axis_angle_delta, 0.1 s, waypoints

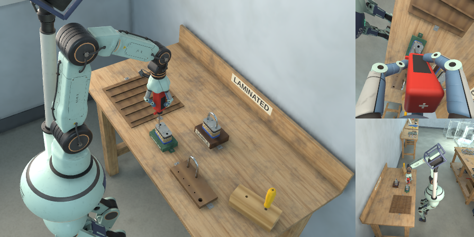R 340 108 222, 2 -1 -100, 100 9 2, 40, tips 0 -22 145, 33 9 145, -15 23 144. Base. Camera -16 -995 1317, 26 65 -71, 94 -33 5

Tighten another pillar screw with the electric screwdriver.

position: -0.2 0.0 0.2; rotation: 0.11 0.25 -0.96 0.6; gripper: 2.5; thumb: 0.1 1.8 -0.8; index: -5.3 -0.3 -2.9; middle: 2.8 -3.3 -2.6
base: 0.0 0.0 0.0
